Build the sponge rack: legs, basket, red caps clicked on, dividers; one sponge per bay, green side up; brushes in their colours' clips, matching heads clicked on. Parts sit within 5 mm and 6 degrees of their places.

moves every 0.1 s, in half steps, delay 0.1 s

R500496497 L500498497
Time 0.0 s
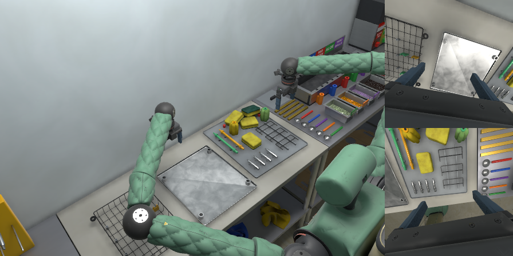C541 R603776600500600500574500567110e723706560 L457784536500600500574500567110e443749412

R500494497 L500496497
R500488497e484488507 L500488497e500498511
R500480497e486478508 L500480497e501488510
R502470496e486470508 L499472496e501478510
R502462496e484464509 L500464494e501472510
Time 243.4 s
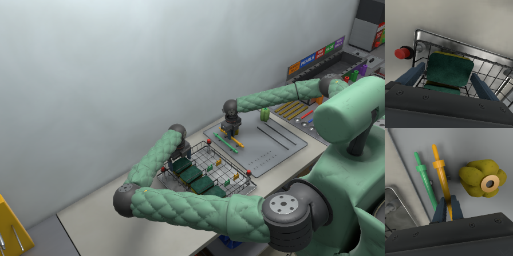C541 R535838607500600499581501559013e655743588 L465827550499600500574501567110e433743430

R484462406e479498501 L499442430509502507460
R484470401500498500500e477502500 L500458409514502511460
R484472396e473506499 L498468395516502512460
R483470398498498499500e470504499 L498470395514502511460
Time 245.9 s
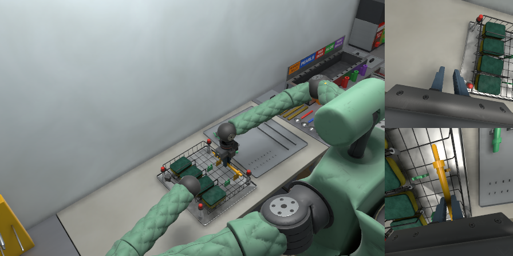C541 R524822542500600500578500562013e640743587 L465800472469587539578501562022e427726340

hold
R504498501 L504498501
hold
hold
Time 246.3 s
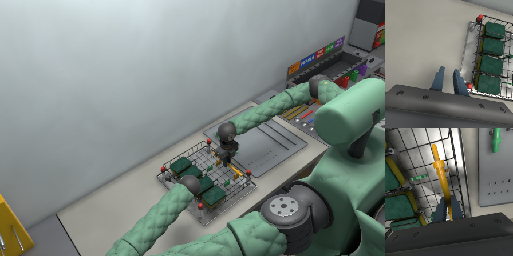C541 R525823542500600500578500562013e640743587 L465800472469587539578501562022e427727341

hold
R503512500
R502526501
R503530500
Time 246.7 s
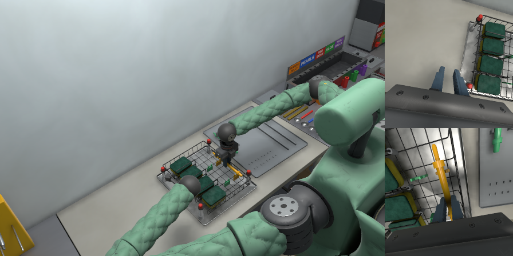C541 R525825542500600500578500562013e640744587 L465800472469587539578501562022e427727341

R501524498500500500514
R501512498
R503502500
hold
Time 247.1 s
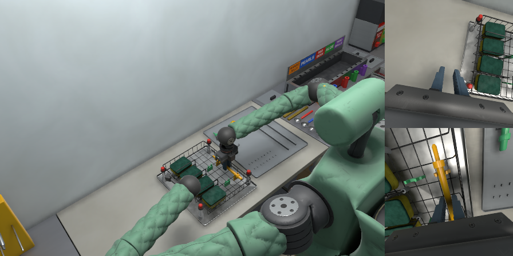C541 R524829542501600499578500562026e639747586 L465800472469587539578501562022e427727341

R503494500
R502470501
R503448510
R503450538e511470509
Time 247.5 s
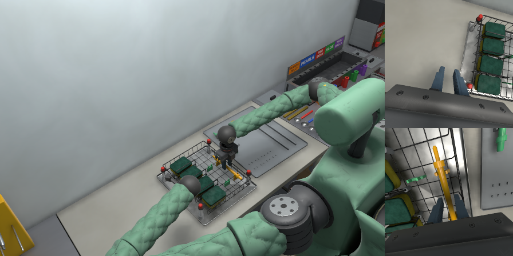C541 R524825543500600500578500562027e640746587 L465800472469587539578501562022e427727341

R507468566500502500505e517472508
R507488592
R507502605500502500500
R508510607502502501500
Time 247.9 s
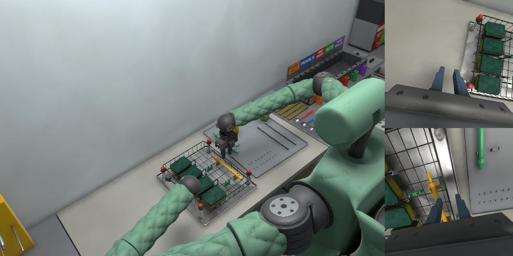C541 R525820558501600499579500562032e645740588 L466800472469587539578501562022e427727341

R506510609502504501500e512496501
R506508609e504496501
R505508611500502500500e497498500
R506510609502502501500
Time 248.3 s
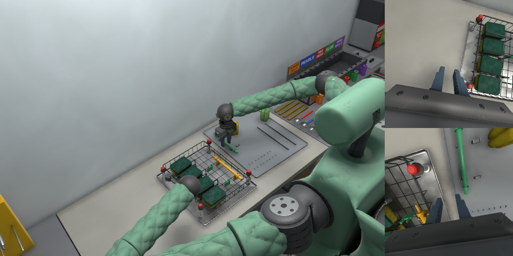C541 R526823581500600500580500560032e649739589 L465800472469587539578501562022e427727341

R507512605502504501500
R505524575
R505536539
R504526511
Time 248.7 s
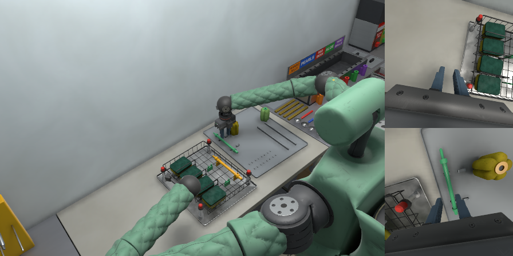C541 R527828600500600499581500558032e649740589 L465800472469587539578501562022e427727341

hold
R501496498
hold
hold
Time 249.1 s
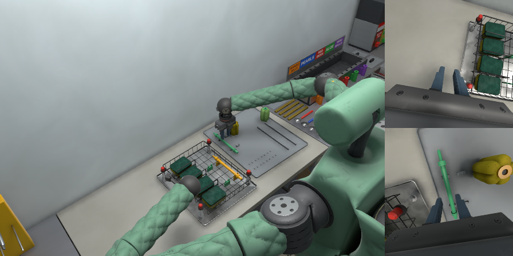C541 R527830601500600500581500558032e649741588 L465800472469587539578501562022e427727341

hold
hold
R502520501
R500540503e477518494
R500546503
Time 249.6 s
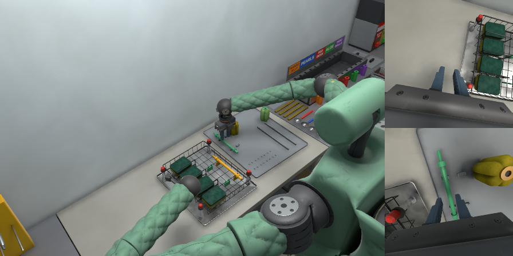C541 R527833601500600500581500558032e649742588 L465800472469587539578501562022e427727341

R500536503
R504534501
R504526501
R503514500
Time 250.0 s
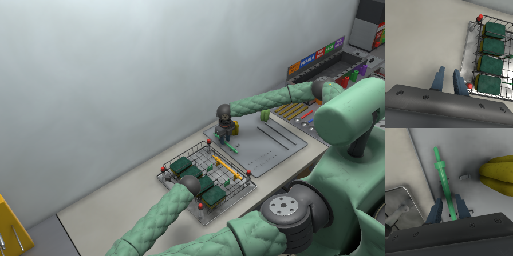C541 R526842602500600500581500558032e646746587 L465800472469587539578501562022e427726341

R501502498
hold
R504498498500500500468
hold
R503498500
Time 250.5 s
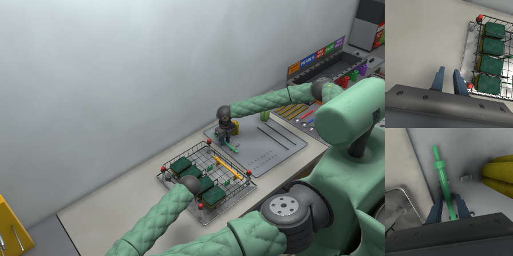C541 R526843602500600500581500558032e646747587 L465800472469587539578501562022e427726341

hold
hold
hold
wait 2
R502468497
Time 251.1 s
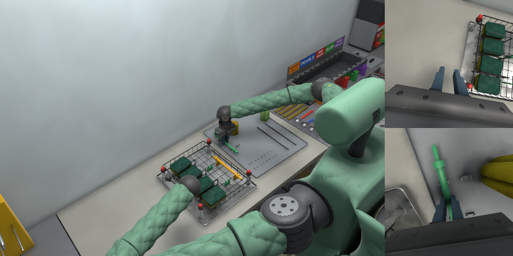C541 R526843602500600500581500558013e646747587 L465800472469587539578501562022e427726341

R500440490
R496420469e497470508
R491416443500498500500e489470507
R486418423e485470506
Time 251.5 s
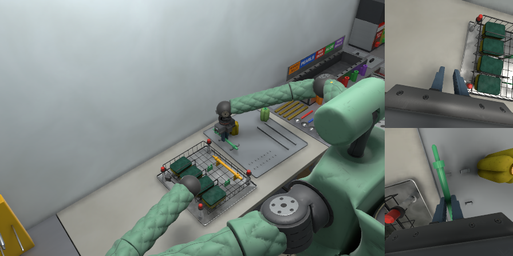C541 R525831597500600500581500559013e648743588 L465800472469587539578501562022e427727341

R485430412498498499500
R482448402498498499500
R481464394
R481482388499498502500
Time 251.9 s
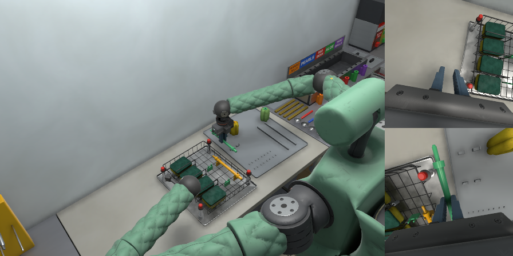C541 R521818578500600500580500560013e646737589 L465800472469587539578501562022e427727341

R482494387499496502500e449512493
R481500384e445512493
R480500386
R479502387498498499500
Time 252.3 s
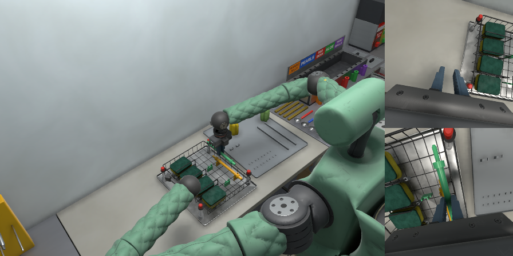C541 R517817554500600500579500561013e638738588 L465800472469587539578501562022e427727341

R481506391
R486522421500498500500
R494532455e469524488
R501522483
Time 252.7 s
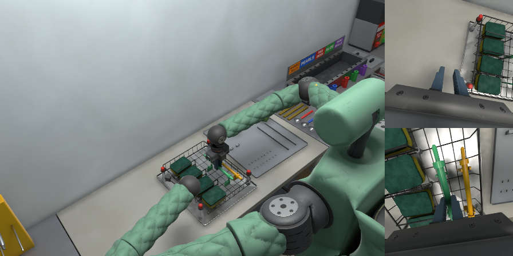C541 R513821534500600500578499562013e627744585 L465800472469587539578500562022e427727341

R504506495
hold
hold
hold
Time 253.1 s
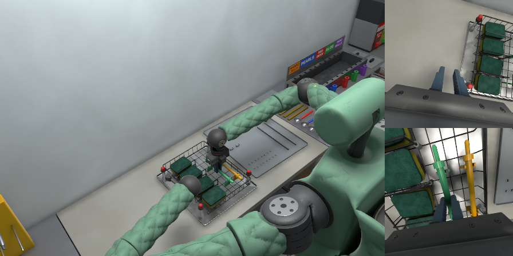C541 R513823533500600500578500562013e626745585 L466800472469587539578501562022e427727341

hold
hold
hold
R502514501 L524502518502500501500
R502528501 L545508540503500502500e482522575
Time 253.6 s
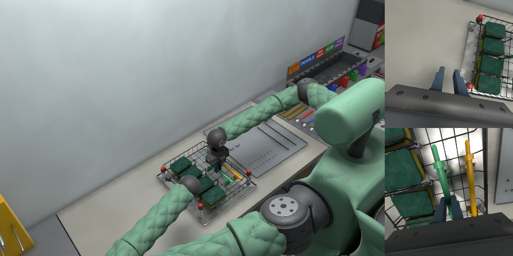C541 R513823533500600500578500562013e626745585 L465800472469587539578501562022e427727341

R504532501 L563514559505500504500e479532608
R504524501499500502514 L566514564e483536613
R503512500 L546510541502500501500
L519500512502500501500
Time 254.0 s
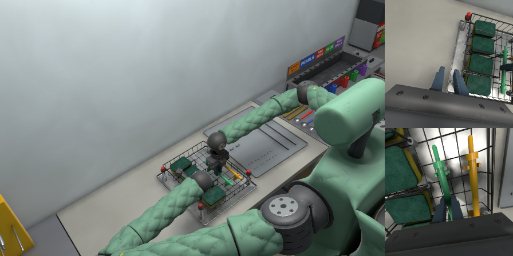C541 R513829533500600499578500562013e626748584 L477803483467585541578500562022e424733360

hold
R502490497 L506498499
R503470500 L533506529502500501500
R507450508497502500500 L562514561503500502500e498540607
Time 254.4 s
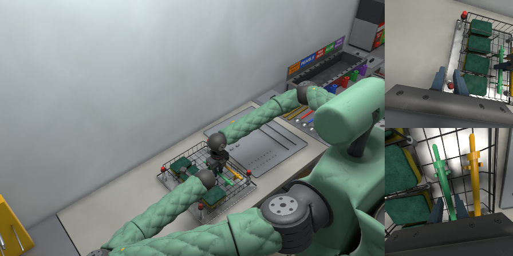C541 R513829533500600500578500562027e626748584 L479803485467585541578500562022e423734363

R517452534488514503500 L575518573505500504500e504546628
R529466558476526504540 L578518573504500505500e510546627
R540482582467538507540 L579518571504500505500e519546626
R547494595460546509540 L577516570505500504500e525544618
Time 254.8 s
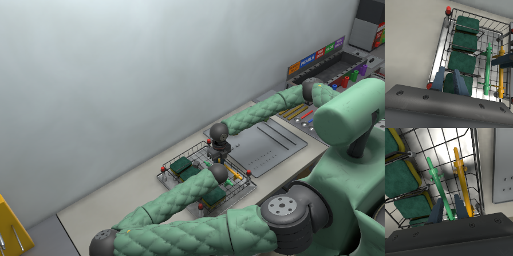C541 R515821540498600491584507554027e635746586 L493807499465583543578500562022e424743389

R550498605454550510540 L576518569508500503500e531544613
R547498605454550510522 L575518569506500505500e537544612
R546496610454550510500 L576518572505500504500e544544613
R546494607455550508500 L574518571505500504500e546538607
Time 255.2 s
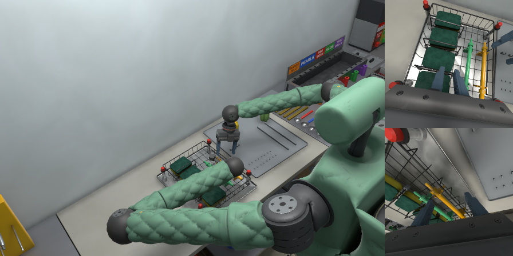C541 R525820561483591463596524516074e660750586 L509812515462580546578500563022e431753413

R543492607455550508500 L574518568505502504500e549536599
R543490610457550510500 L571516565505502504500e551532593
R542492612457550510500 L558512553e546526574
R542494609457550510500 L543508536504500501500e535518550
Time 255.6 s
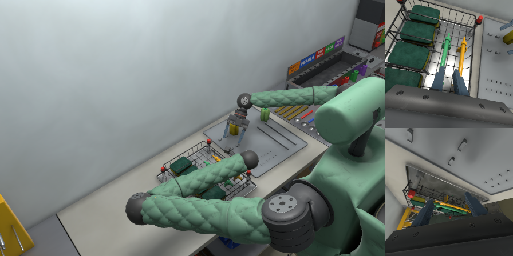C541 R535819586460574446592528472074e677755582 L525816530460578549578501562022e441761436

R540498608455550508500 L522504517
R539504612455550508500
R538510611457548510500e502540484 L498498496500500500500
R539514606460546509500e495538486
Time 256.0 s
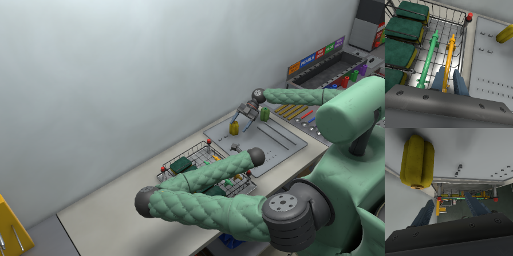C541 R544819610435552444572517433074e686760578 L530818536460577550578500562022e446763442

R530512585467538507500
R522508560476528504500 L500496500
R509502530488514503500e479530491
hold
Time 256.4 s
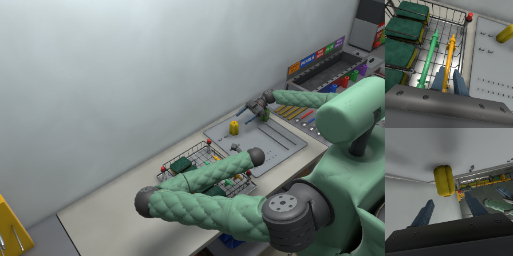C541 R551822630418535454549501413074e688766575 L530818536460577550578500562022e446763442

hold
hold
hold
hold
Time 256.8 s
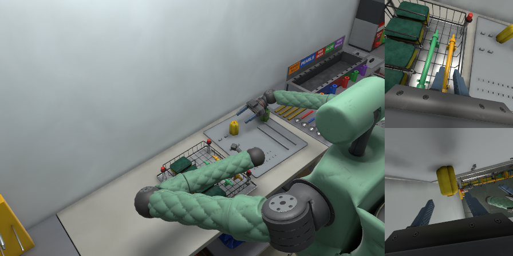C541 R551823631418534455548500412074e688768574 L530818536460577550578500562022e446763442

hold
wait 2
R499494494 L498498493
R498494493
R496494495
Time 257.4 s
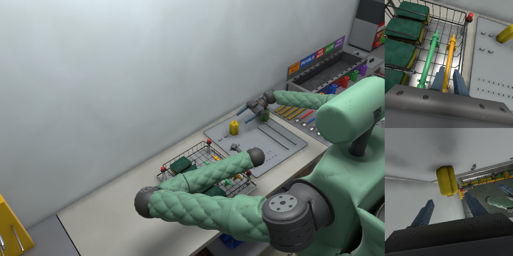C541 R551822631418534455548500412074e688768574 L530818535460577550578500562022e446763442

L500496497
hold
hold
R484506485501502498500 L498516499
R465516473 L498532499
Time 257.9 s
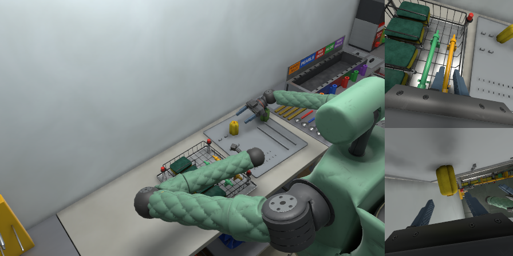C541 R551822630418534455548500412074e688768574 L530818535460577550578500562022e446763442

R455522470 L498538499e507516498
R457520474 L498532499e507512501
R460518476 L501528498e507514501
R468516480 L501524496e506514499
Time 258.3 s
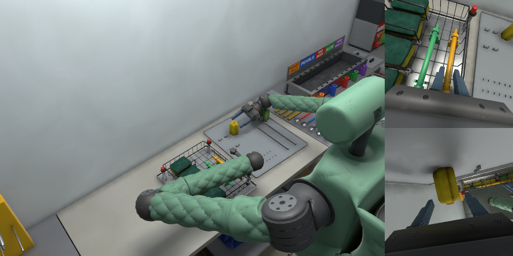C541 R542827625417534455548500412074e683771574 L529825536460577550578500562022e447766441

R480508487502500501500 L501514496
R493500492
hold
R500496497500502500460 L501496498502500501478
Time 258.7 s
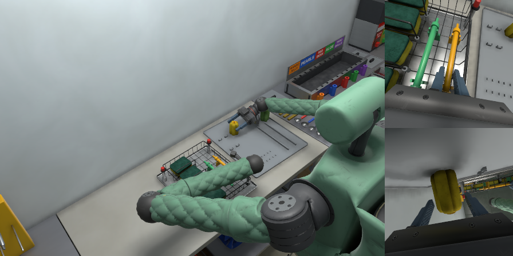C541 R538830623417534455548500412074e680773573 L530829536460577550578500562022e447768440

hold
hold
hold
hold
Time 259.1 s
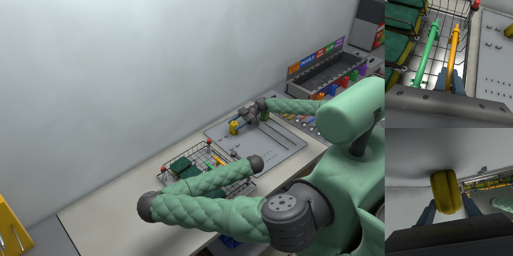C541 R538830623417534456547500412052e681773573 L530829536459576550578500562013e448768440

hold
hold
hold
R500496497500500500494
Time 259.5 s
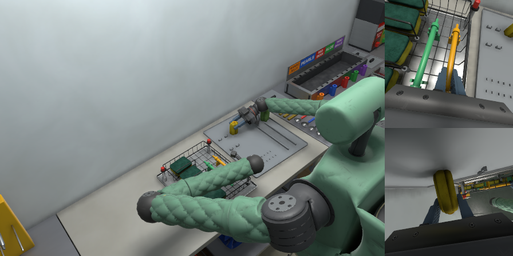C541 R538830623417534456547500412038e681773573 L530829536459576550578500562013e448768440

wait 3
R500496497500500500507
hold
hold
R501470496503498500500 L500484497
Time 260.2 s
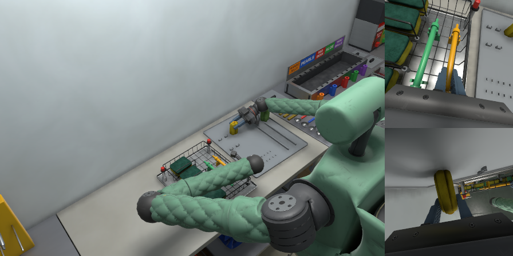C541 R538830623417534456547500412035e680773573 L530829536459576550578500562013e448768440

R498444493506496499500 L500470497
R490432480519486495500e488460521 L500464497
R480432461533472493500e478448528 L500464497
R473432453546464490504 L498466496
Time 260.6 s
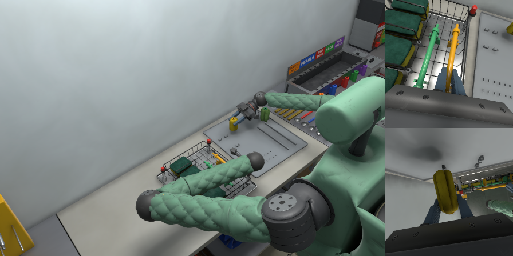C541 R536819620421540454553507416038e682768575 L530823536459576550578500562013e447766441

R468442447553458488504 L499472494e495486506
R466450446555456487500 L500482497
R463460443554458489500
R460472438555456487500 L501496498
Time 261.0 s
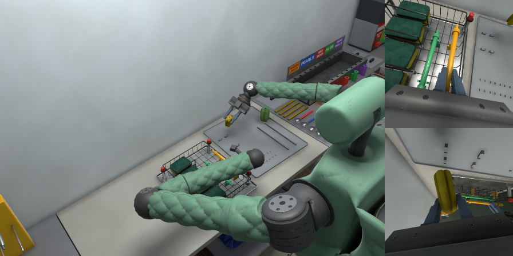C541 R529808609440565453577530444036e678755582 L529819535460576550578500562013e446763441

R458486437555458487500
R453494433555458487500
R450500433555456487500e418468517
R451506436553456488500e415468515
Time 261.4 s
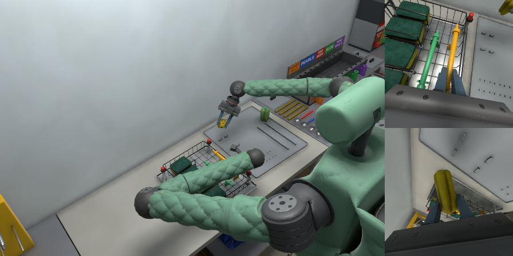C541 R520806596460586468592537485035e667746586 L530819536459576550578500562013e446763442

R451510436554458489500
R454518439555458487500
R454524442555456487500
R455534444555458487500
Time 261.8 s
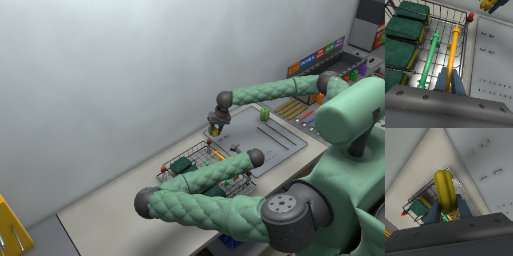C541 R509810583474597495592526529035e651740589 L530819535459576550578500562013e446764442

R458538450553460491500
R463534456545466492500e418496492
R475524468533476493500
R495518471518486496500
